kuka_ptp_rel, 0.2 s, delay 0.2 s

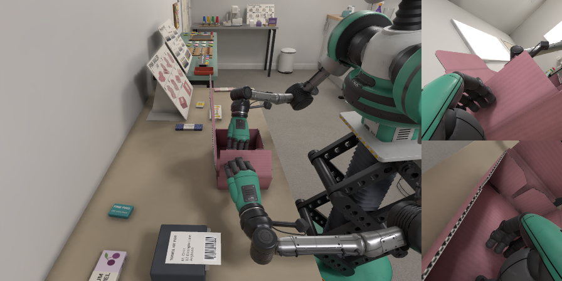R joints 29 22 -31 102 59 -82 -56, 441 -39 18, 10 1 -100, -2 100 1, 40, tips 15 20 124, 21 74 125, 4 75 125, -13 75 122, -27 77 109. L joints 14 30 -2 83 125 -81 -92, 457 173 90, 16 -84 -52, -9 51 -85, 59, tips 15 -10 124, 21 -84 126, 4 -84 125, -12 -85 122, -28 -87 109. Torso joints 242. Base. Camera 530 701 560, 2 -84 -55, -100 -2 0

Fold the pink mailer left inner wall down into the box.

R: PTP_REL {A1 -0.01, A2 0.01, A3 -0.01, A4 0.05, A5 -0.03, A6 0.00, A7 0.04}
R: GRIP(42.1)
L: PTP_REL {A1 1.81, A2 1.34, A3 -2.97, A4 3.67, A5 -5.07, A6 1.64, A7 1.53}
L: GRIP(59.6)
